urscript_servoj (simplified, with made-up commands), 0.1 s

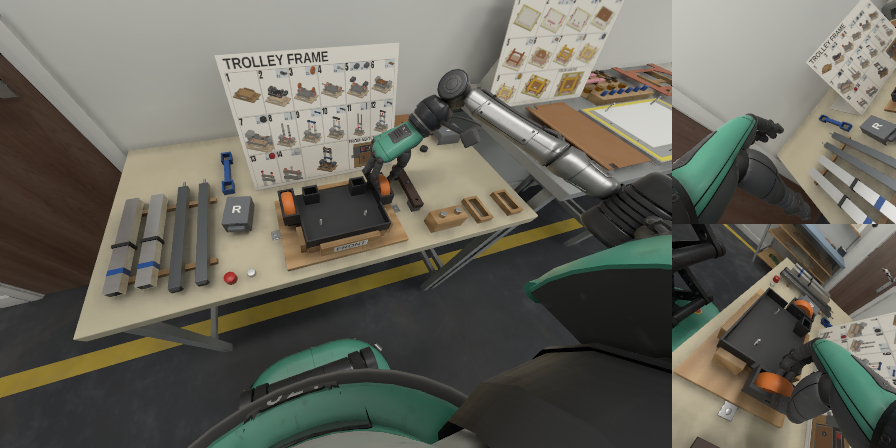R joints 52 62 -42 94 104 -80 -68, 480 -267 848, 1 0 -100, 2 100 0, 20, tips 14 29 124, 23 64 125, 6 64 125, -10 43 56, -22 42 51. L joints 13 67 28 123 85 -76 1, 467 329 1062, 23 -11 -97, -87 41 -26, 96, tips 15 12 123, 21 -106 124, 4 -106 125, -13 -107 122, -28 -104 102. Torso joints 208. Base. Head -17 47. Camera 146 -24 1243, 51 -20 -83, -29 -95 5
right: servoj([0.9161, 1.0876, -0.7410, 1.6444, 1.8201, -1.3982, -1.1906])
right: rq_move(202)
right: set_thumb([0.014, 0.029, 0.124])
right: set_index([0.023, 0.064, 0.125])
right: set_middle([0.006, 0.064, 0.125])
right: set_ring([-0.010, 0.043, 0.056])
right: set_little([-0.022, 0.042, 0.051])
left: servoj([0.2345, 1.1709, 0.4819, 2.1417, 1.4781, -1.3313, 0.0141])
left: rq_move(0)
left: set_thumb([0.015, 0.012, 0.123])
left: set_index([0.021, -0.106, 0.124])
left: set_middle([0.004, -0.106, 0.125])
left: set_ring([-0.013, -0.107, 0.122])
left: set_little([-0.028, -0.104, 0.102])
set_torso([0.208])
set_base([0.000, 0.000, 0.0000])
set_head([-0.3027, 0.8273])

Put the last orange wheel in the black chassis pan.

right: servoj([0.9161, 1.0872, -0.7418, 1.6444, 1.8187, -1.3976, -1.1903])
right: rq_move(193)
right: set_thumb([0.014, 0.028, 0.124])
right: set_index([0.023, 0.066, 0.125])
right: set_middle([0.006, 0.067, 0.125])
right: set_little([-0.021, 0.042, 0.051])
